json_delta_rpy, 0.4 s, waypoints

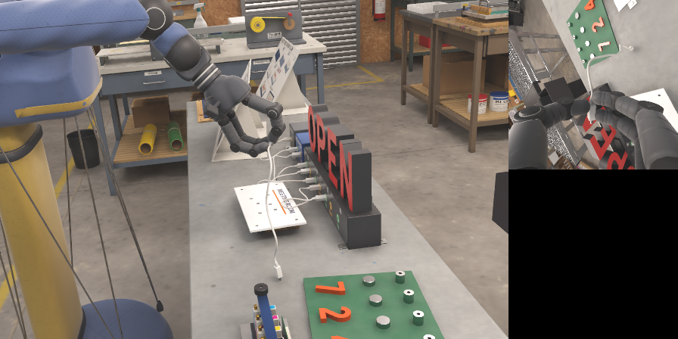R 635 -760 285, 62 -18 -77, -61 50 -61, 4, tips 0 -16 158, 15 7 160, -15 14 160. Base. Camera 496 -1861 673, 8 93 -37, 99 -12 -8

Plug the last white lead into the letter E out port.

{"arm": {"position": {"x": 32.3, "y": 49.1, "z": -79.9}, "rotation": {"roll": 3.0, "pitch": 5.5, "yaw": -10.1}, "grip": 0.00, "thumb": {"thumb_x": 0.0, "thumb_y": 14.1, "thumb_z": -7.9}, "index": {"index_x": 0.0, "index_y": -13.0, "index_z": -7.0}, "middle": {"middle_x": 0.0, "middle_y": -12.0, "middle_z": -5.9}}, "base": {"forward": -0.1, "left": 0.0, "turn_left": 0.0}}
